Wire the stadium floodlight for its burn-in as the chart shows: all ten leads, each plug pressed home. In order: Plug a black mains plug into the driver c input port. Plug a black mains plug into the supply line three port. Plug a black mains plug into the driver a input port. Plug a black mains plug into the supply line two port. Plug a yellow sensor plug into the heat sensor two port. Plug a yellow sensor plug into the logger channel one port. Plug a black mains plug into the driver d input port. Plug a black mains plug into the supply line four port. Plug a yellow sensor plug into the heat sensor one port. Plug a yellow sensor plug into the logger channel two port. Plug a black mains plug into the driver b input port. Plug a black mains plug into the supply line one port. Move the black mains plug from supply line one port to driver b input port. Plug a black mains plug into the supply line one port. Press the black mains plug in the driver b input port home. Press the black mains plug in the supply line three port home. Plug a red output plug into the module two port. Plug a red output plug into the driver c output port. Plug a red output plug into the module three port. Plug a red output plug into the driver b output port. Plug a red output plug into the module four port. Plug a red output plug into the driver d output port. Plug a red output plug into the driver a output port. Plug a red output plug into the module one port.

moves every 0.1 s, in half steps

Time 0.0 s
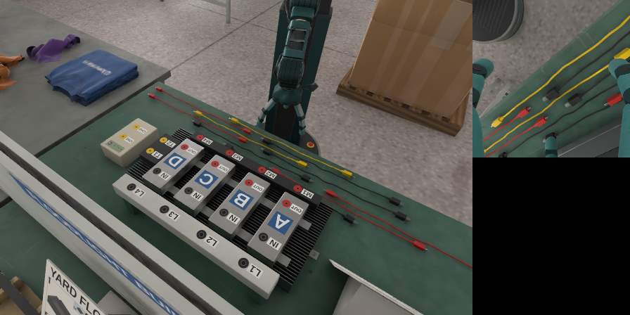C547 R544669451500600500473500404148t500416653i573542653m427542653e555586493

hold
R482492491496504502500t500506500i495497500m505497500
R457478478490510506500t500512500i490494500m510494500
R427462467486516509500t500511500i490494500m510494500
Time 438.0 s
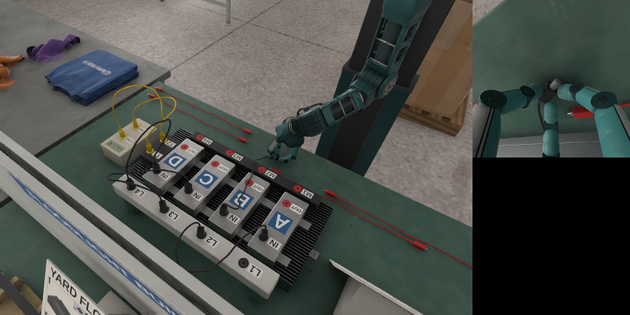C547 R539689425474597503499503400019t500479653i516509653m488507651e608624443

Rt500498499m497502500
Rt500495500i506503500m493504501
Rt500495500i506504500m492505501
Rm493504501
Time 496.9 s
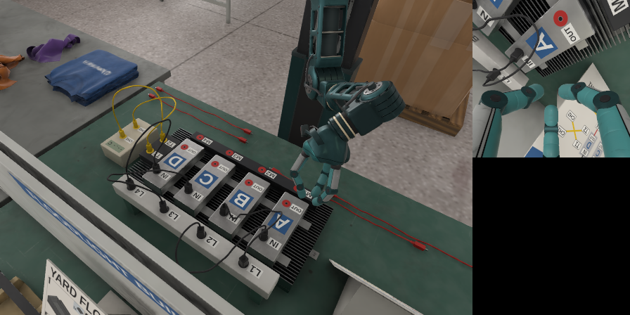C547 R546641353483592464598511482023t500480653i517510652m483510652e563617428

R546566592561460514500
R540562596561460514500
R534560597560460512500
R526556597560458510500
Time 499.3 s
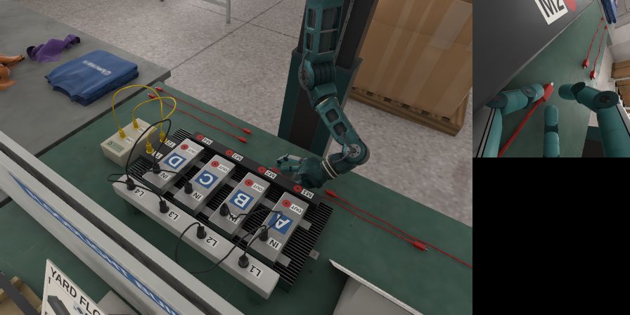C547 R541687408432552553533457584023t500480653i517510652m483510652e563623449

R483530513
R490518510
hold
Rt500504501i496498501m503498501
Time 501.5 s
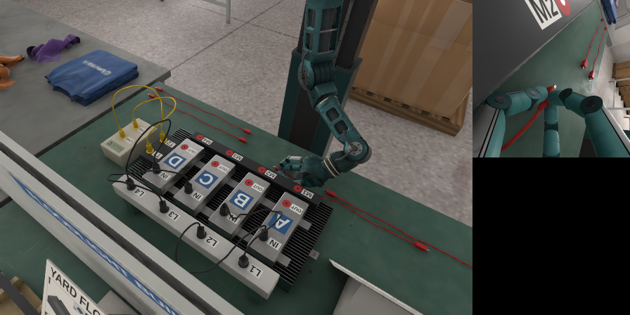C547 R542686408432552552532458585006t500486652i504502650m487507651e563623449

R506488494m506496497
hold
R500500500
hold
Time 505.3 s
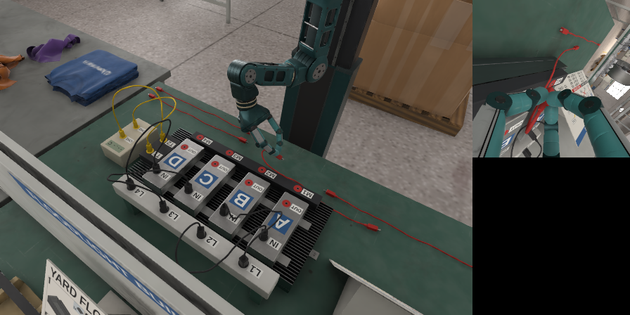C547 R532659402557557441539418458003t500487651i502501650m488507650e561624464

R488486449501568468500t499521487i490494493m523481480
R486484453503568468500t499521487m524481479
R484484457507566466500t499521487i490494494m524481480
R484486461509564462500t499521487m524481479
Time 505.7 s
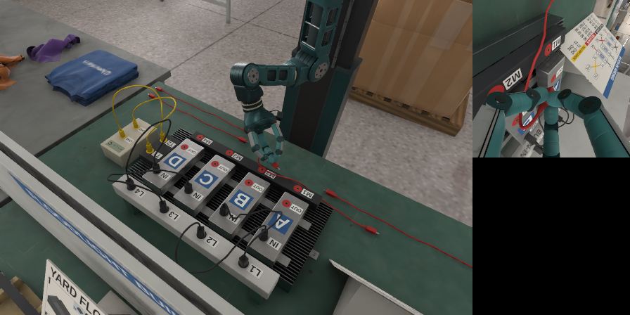C547 R529656391535549420495415447003t500487651i502501650m488507650e562624465

R481488465509564462500t499521487i491495494m524481479
R481490471512564460500t499522487m524481479
R483490477512562458500t499522487m524481479
R485490483514560459500t499522487m524481479
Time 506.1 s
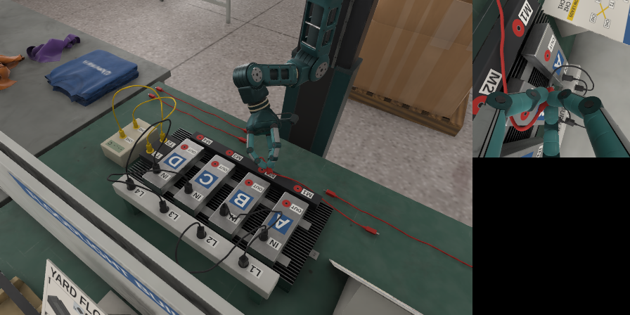C547 R525653385510550414449428453003t500487651i502501650m488507650e562624465

R486492487516558457500t499524484i488493491m527479475
R488494494518558455500t499527482i484491489m530478472
R490496498518552457500t499529479i481489485m532476467
R496498500511534472500t499529479i482489486m532476467
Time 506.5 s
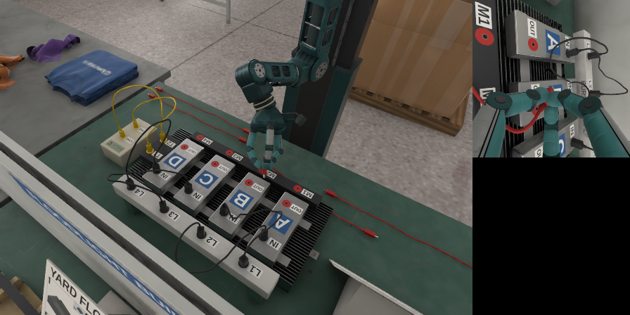C547 R522652383492560420415454473002t500487651i501501650m488507650e562624465

Rt499529479m532476467
R500502502500502498500t499527482i485492489m530477470
Rt499521487i492495495m524480478
R500500500500502496500t499521487m524480478
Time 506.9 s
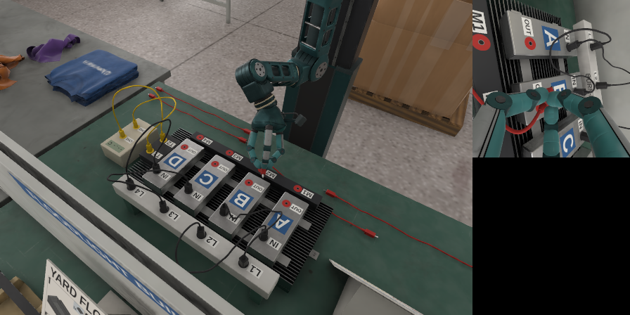C547 R522652384491562422412459478002t500487651i501501650m488507650e562624465

R500498502509520480500t499522486m524480478
R500498506517540463500t499522486m524480478
R502498510524550453500t499523485i491495494m526479476
R504498512524550451500t499526483i488493492m529477472
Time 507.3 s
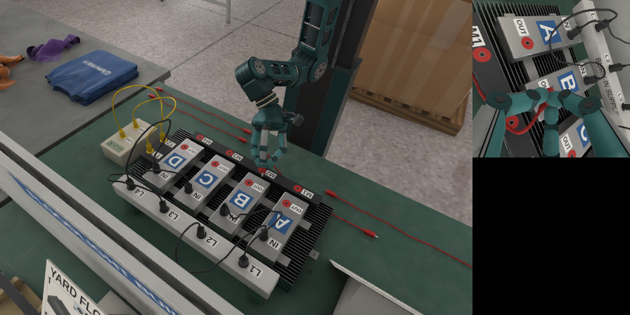C547 R522653385488572432402481496002t500487651i502501650m488507650e561624464

R507498514526550451500t499528480i484491488m531476468
R507500516526548451500t499529479i483490487m532476466
R509500518528548449500t499529479m532476466
R509500520530548449500t499528480i484491488m531476468
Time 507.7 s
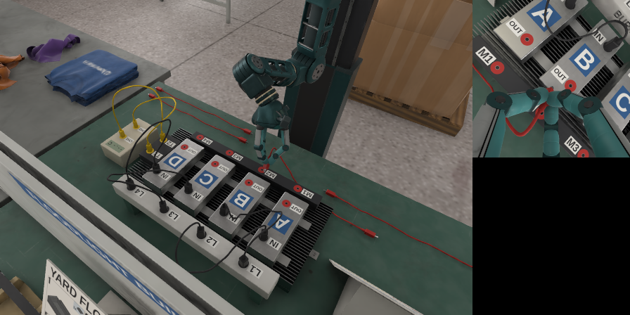C547 R524653389496587451406513530002t500487650i501501650m488507650e558624462

R507500518530548451500t499528480m531476468
R503502518530548453500t498528480m531476468
R499504516532548453500t498528480m531476468
R495506514534548453500t498526482i487493491m529477471
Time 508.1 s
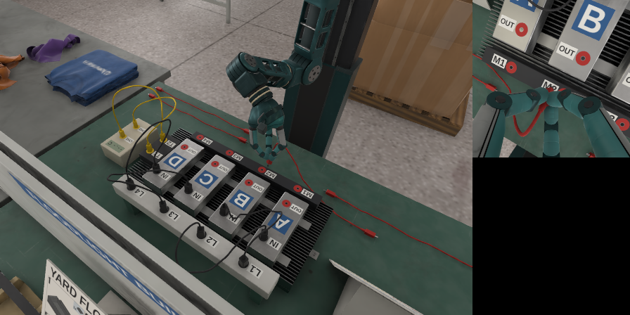C547 R525653393514594470430531565002t500487650i501501650m488507650e555624460

R490510512534550457500t498521487i493496496m523479479
R482516511534550461500t498522487m524479478
R478520509531544469500t498522486m525479477
R478524507527536477500t498523486m525479477
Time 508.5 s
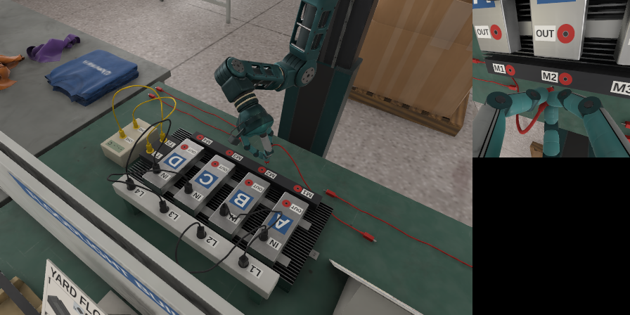C547 R523656395531594483462528588002t500487651i502501650m488507650e550624456

R486530503519524485500t498523486m525479477
R492532502510514492500t498523485m525479476
R498520502t498523485m525478476
R500508502t498523485m525478476
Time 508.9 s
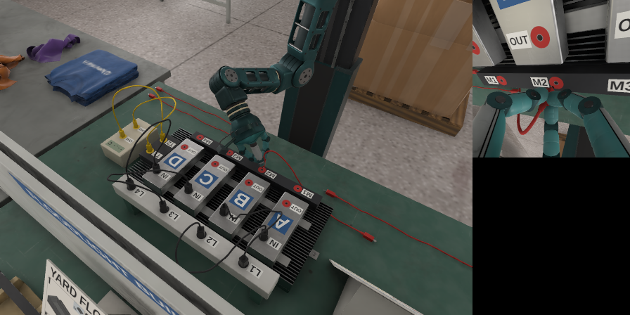C547 R520662396538592489479520596002t500487651i502501650m488507650e549624456

R500500502500500500500t498523485m525478476
R500500500t498523485m525478476
Rt498523485m525478476
Rt498523485m525478476
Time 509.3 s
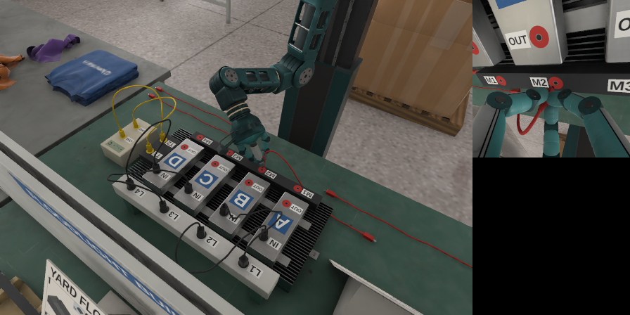C547 R520662396538592489479520596002t500487651i502501650m488507650e549624456

R500504500500500502500t498523485m525478476
R500510502498500504500t498523485m525478476
R500514502498500504500t498523485m525478476
R500512502t498523485m525478476
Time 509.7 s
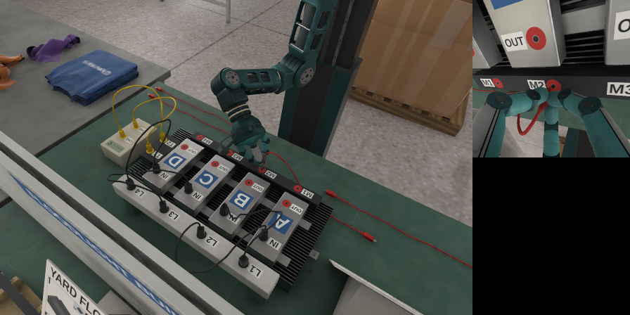C547 R520664397536592488479521596002t500487651i502501650m488507650e550624456

R500510500t498523485m525478476
R500510500t498523485m525478476
R500510500t498524484m526478475
Rt498526482i491495494m529477471
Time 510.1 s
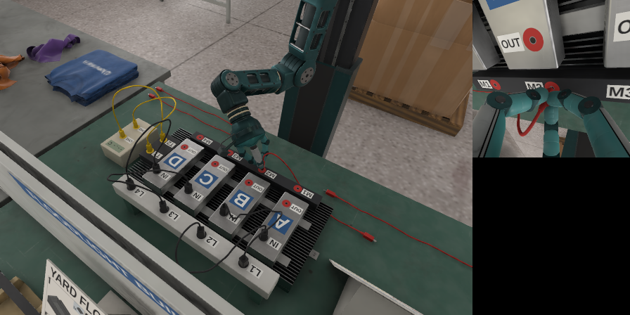C547 R520665397536592488479521595002t500487651i502501650m488507650e550624457

R502506498t498529479i487493491m531475467
Rt498530478i485491490m533475465
Rt498529480m531475468
Rt498528480i486492490m531475468
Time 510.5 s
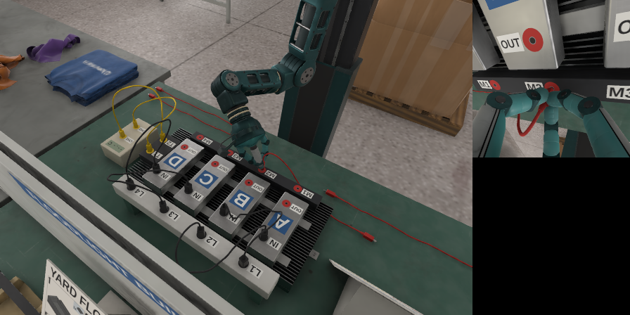C547 R520665397536592488479521595002t500488650i502501650m488507650e550624457

R502506498500500502500t498528480m531475468
R502508498502500504500t498529479m531475467
R500510498t498529480m531475468
R500510498502500502500t498529480i487492491m531475468
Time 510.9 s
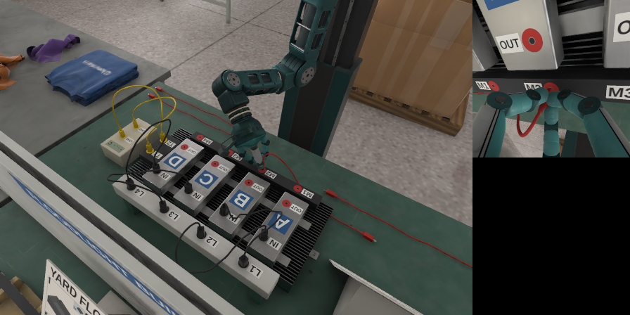C547 R520666397535593489478520596002t500488650i501501650m488507650e550624457

R500510498500500502500t498529479m531475467
Rt498529480m531475468
Rt498529480m531475468
Rt498529480i488493492m531475468
R502510498t498529479m531475467
R502512498t498529479m531475467
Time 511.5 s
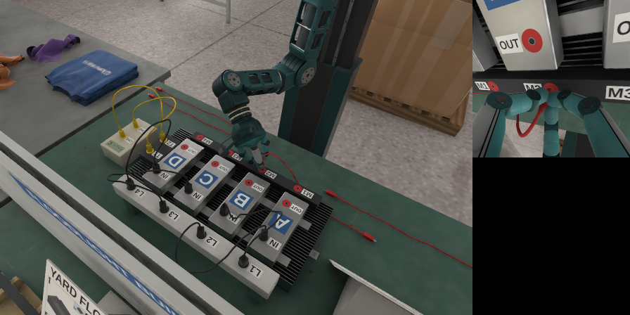C547 R520666397534593488478520595002t500488650i501501650m488507650e550624457

R502516498t498529479m531475467
R504518498t498529479m531475467
R504518498t498528480i489494493m531475468
Rt498529479m531475467
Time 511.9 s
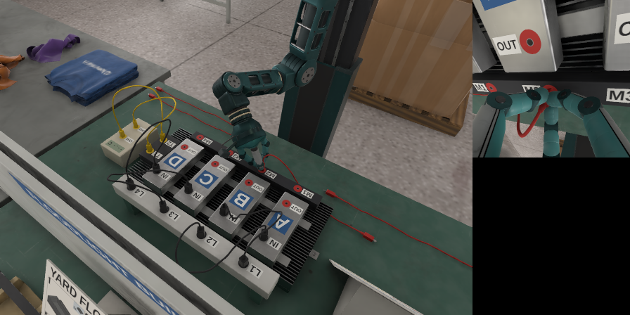C547 R520667397534593488478520595002t500488650i501501650m488507650e551624457

R502512498t498529479m531475467
Rt498529479m531475467
Rt498529479m531475467
Rt498529479m531474467
R502506498t498529479i489494493m531474467
R500500500t498529480m531474467
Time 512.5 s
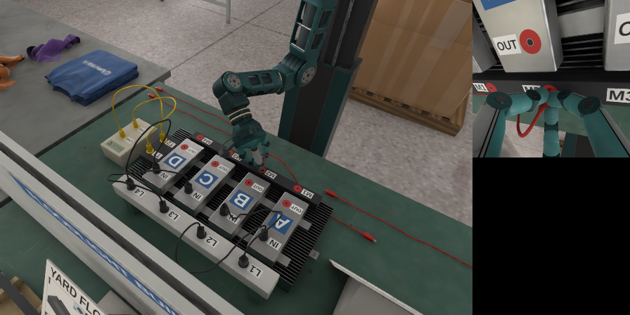C547 R520667397534593488478520595002t500488650i501501650m488507650e551624457

R500496500t498529479i489494493m531474466
Rt498529479i489494493m531474466
R500496500t498524484i492496495m526477474
Rt498523485i492496495m526478475
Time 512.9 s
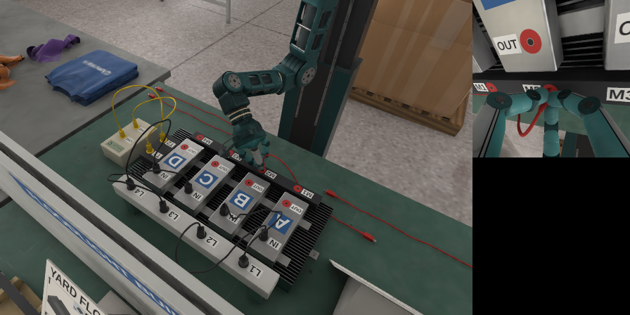C547 R520667397534593489478519596002t500488650i502501650m488507650e551624457

Rt498526482i490495493m529476471
Rt498530478i486492490m533474464
R498498500t498530478i486493491m533474465
R500504500t498528480m531475468
